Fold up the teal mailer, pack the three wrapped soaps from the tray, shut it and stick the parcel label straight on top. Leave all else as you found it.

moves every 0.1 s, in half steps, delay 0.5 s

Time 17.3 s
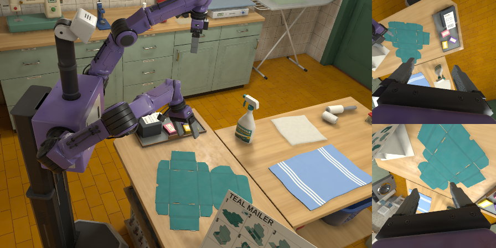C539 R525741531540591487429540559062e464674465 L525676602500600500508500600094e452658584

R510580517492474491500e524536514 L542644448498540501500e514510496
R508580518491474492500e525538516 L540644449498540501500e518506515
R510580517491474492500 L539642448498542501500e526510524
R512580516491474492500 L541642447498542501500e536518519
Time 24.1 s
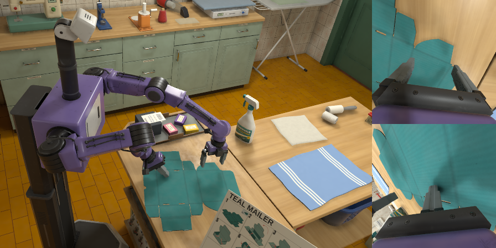C539 R507816545562578501422562499000e478710489 L559806559494600497594506535094e488715574

hold
hold
hold
hold
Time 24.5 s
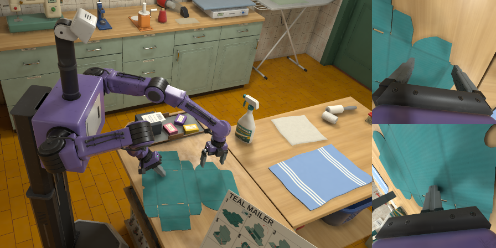C539 R502816545562578501422562499000e478710491 L559806559494600497594506535094e488715574

R502494499e505506488 L496510509501492502500
R506490499500496500500e508504477 L492522518501486502500
R522486499500490500500e515512454 L488540528501480502500
R540490498500482500500e515510450 L485552530501478502500
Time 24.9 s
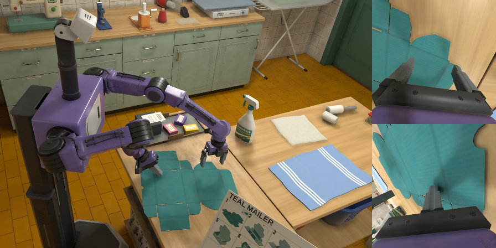C539 R499816546562578501422562498000e477709492 L559806559494600497594506535094e488715574

R549502497501480502500 L482554522501482502500
R546516496501480502500 L485548511500488500500
R530524496 L488534503
R517524497500492500500 L490520499
R506518499 L488508495
